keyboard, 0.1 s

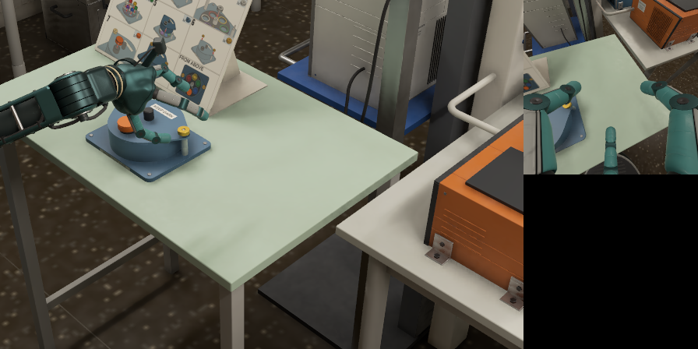R -134 889 1332, 71 64 29, 4 38 -92, 99, tips 0 -58 152, 50 29 152, -50 29 152. Base. Camera 1979, 1 61 79, 100 -1 0

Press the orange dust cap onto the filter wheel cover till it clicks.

esc
